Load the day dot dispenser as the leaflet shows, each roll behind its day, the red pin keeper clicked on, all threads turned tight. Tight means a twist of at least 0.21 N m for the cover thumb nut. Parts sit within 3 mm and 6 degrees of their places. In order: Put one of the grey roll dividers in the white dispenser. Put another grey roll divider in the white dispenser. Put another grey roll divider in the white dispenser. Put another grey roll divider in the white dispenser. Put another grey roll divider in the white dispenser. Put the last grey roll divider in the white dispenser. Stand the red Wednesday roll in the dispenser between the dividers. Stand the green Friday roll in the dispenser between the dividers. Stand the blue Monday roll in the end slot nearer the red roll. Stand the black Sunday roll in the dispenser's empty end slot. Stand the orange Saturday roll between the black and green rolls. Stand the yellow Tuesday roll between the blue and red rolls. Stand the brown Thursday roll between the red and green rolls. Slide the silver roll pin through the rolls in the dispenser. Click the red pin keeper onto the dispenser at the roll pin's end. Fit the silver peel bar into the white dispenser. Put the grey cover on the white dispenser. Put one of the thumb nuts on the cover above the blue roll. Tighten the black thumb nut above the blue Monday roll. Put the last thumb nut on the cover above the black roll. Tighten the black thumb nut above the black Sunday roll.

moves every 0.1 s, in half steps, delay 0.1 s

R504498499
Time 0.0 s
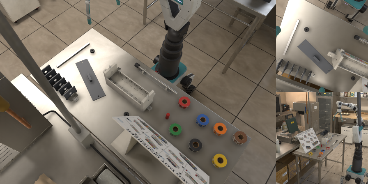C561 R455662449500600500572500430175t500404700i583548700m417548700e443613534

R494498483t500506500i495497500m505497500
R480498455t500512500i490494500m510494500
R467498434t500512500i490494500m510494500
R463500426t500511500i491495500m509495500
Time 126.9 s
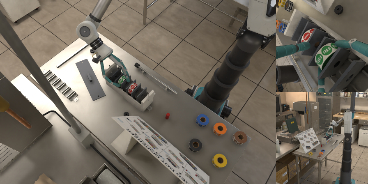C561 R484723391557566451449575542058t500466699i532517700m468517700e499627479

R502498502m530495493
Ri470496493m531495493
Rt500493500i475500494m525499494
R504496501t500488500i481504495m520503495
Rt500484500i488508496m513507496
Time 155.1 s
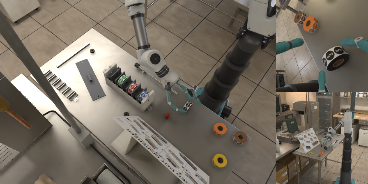C561 R563728363564566461437574524084t500452700i541524699m458524699e497635465

R502476500521446567500
R502482498523440575500
R501490496524438581500
R501498496525438583500
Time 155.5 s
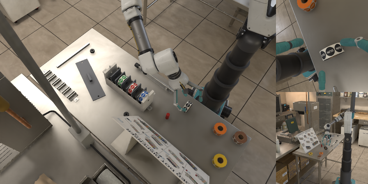C561 R562727365539591489408540504084t500452700i541524699m458524699e493633446

R505504497524438581500
R507510496523442575500
R508522498518454560500
R506536501512468542500
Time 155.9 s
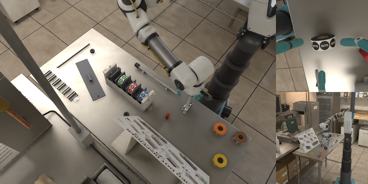C561 R560729365497600508403499474084t500452700i541524699m458524699e498637417

R505550503507482523500
R503550503
R501534504
hold
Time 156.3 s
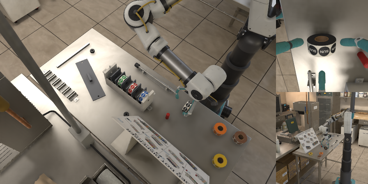C561 R559738366486598511406491466084t500452700i541524699m458524699e502641410

R504502501
hold
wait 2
R501498504t500501500i499499501m501500501
R497496507500498500500t500507500i494497501m506497501
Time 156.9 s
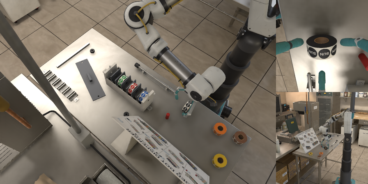C561 R559738366487598511406491466084t500452700i541524699m458524699e502641410

Rt500512500i490494500m510494500
Rt500512500i490494500m510494500
Rt500503499i496497499m504497499
Rt500506498i491494498m507496498
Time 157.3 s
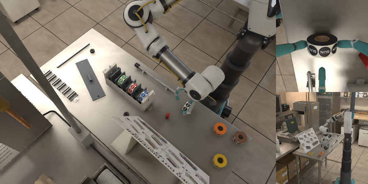C561 R559738366487599511407491465063t500462700i533520700m468518700e502641411

Rt500510497i486490496m511494497
Rt500511498
Rt500513499i487487497m509495499
Ri489485498
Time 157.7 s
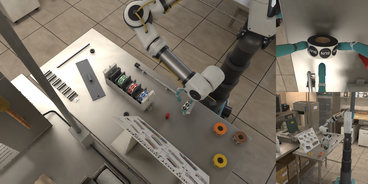C561 R559738366487599511407491465052t500463698i529522699m479512697e502641411

Rm503498500
Rt500511498i490484497
Rt500508498i492485497m497502500
Rt500506499i494487498m494503501
